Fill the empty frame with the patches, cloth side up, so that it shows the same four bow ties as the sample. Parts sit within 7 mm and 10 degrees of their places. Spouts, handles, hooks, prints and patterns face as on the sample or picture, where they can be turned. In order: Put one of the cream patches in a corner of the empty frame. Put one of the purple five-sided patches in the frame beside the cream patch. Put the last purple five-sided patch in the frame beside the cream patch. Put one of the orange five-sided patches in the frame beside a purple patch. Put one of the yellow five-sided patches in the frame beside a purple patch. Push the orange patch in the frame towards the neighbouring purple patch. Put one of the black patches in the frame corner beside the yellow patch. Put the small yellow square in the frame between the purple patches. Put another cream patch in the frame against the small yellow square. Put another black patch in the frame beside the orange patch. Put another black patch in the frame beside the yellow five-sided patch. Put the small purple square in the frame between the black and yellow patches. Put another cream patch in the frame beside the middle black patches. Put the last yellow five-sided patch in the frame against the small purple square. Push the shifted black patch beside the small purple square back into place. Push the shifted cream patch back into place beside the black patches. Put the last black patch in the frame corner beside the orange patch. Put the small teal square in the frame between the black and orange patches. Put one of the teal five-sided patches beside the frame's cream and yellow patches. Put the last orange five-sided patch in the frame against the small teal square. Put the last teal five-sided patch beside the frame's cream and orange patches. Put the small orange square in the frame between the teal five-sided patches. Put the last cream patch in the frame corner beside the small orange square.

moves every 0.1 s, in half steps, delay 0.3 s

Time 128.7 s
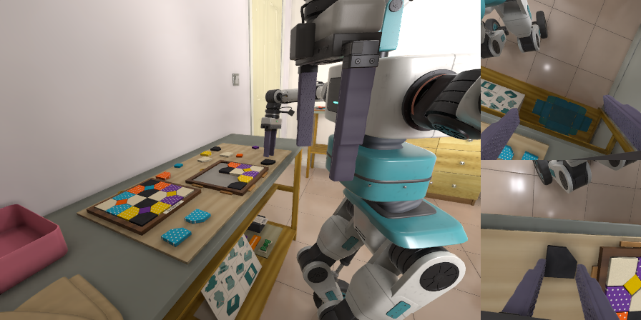C520 R534589489490598485448482417046e605521538 L530532325500600500503500400128e570498271

R502526501
R500524500e498508499
R500520500e500506500
R500512500
R503508500500500500467
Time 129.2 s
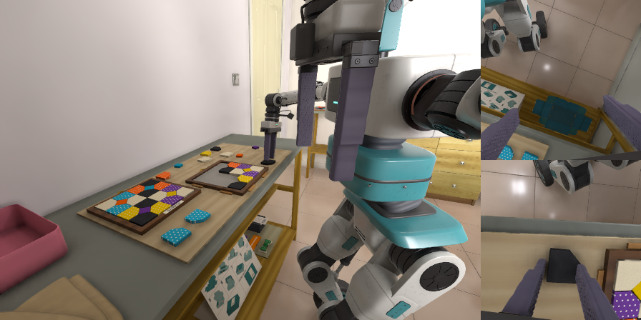C520 R534594490492599486446484417046e604522538 L530532325500600500503500400128e570498271

hold
hold
hold
hold
R504512505
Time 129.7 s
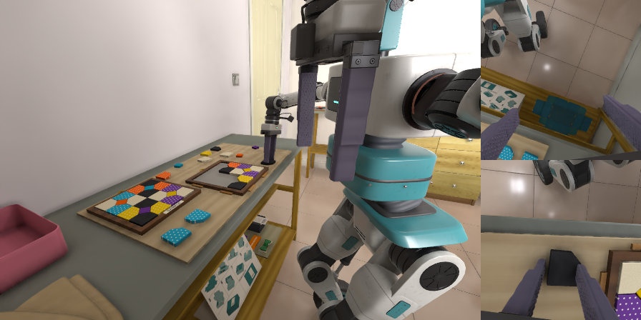C520 R534595490490598485446483417046e605522538 L530532325500600500503500400128e570498271

hold
hold
R504512505503500495496
R504502505
R503488502502500497500
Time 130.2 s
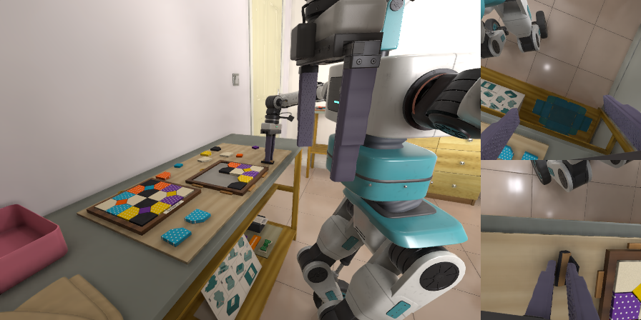C520 R534595489490598485447481417017e605522538 L530532325500600500503500400128e570498271

R491466491
R477446477499498502500
R462452461496498502500
R470476469
R488494489
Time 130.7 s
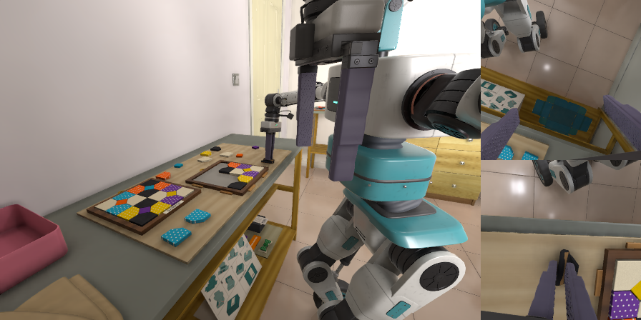C520 R533589488491599485447483417013e601521539 L530532325500600500503500400128e570498271

hold
R500500500500500500537
hold
hold
hold
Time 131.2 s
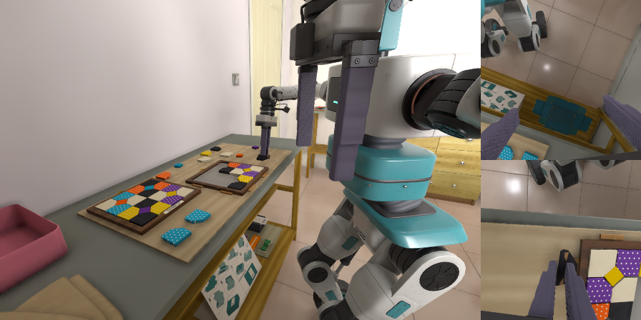C520 R528585484491598484447481417013e595519539 L530532325500600500503500400128e570498271

hold
hold
hold
hold
hold
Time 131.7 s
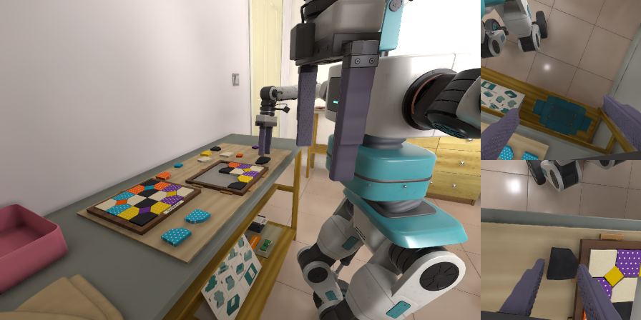C520 R528585484491598484447481417050e595519539 L530532325500600500503500400128e570498271

hold
hold
hold
hold
hold
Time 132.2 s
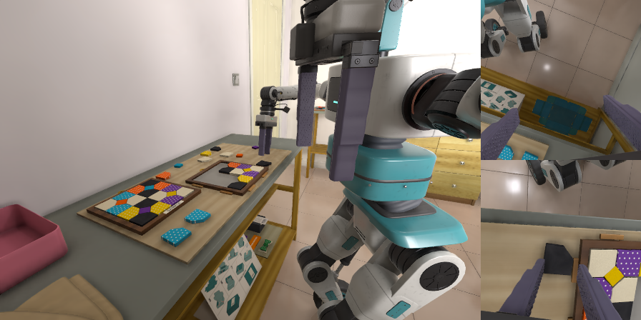C520 R528585484491598484447481417050e595519539 L530532325500600500503500400128e570498271

hold
hold
hold
hold
hold
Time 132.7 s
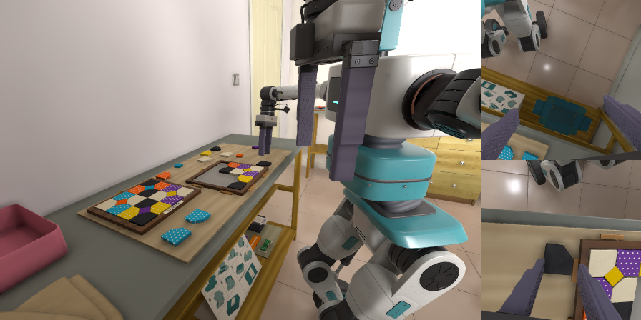C520 R528585484491598484447481417050e595519539 L530532325500600500503500400128e570498271

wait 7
R502502501500500500496
R502506501502502501500
R503512502
R505516503503502500500
R502514504
R500510503501502498500
hold
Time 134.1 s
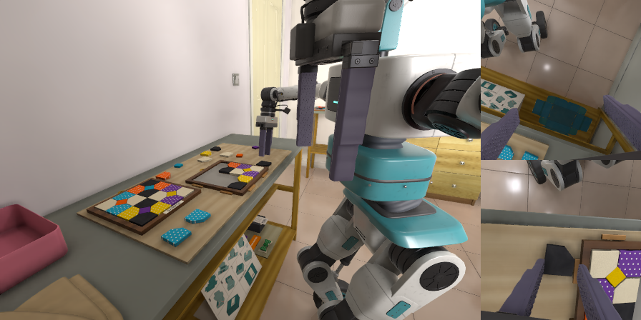C520 R529587484490598485447482417046e595519539 L530532325500600500503500400128e570498271

R500502500
hold
hold
R500508500
R500518500
R500524500
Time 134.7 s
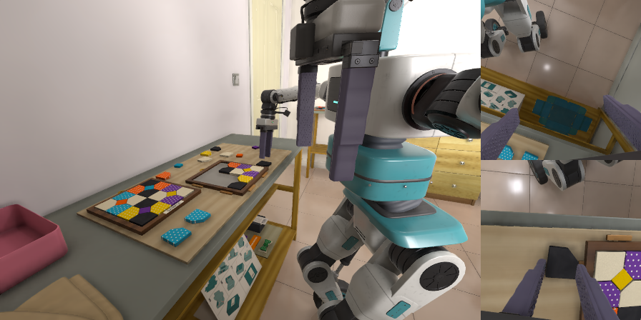C520 R529588484491599486446483418046e595519539 L530532325500600500503500400128e570498271

R498526499
R498524499
R500520500
R502514501
hold
